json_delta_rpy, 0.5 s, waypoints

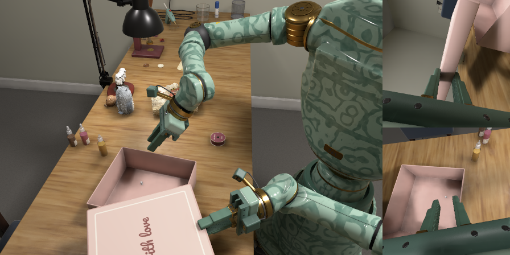R 579 -306 154, 53 -28 -80, -52 -85 -5, 26. L 626 -18 145, 97 -24 -5, -5 0 -100, 24. Camera 867 258 746, -45 -61 -65, -80 60 -1

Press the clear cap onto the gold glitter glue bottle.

{"right": {"position": {"x": 24.4, "y": 16.1, "z": -24.0}, "rotation": {"roll": -1.1, "pitch": 3.2, "yaw": -11.0}}, "left": {"position": {"x": -0.1, "y": 0.0, "z": 0.4}, "rotation": {"roll": -0.1, "pitch": -0.2, "yaw": 0.0}, "grip": 0.00}}
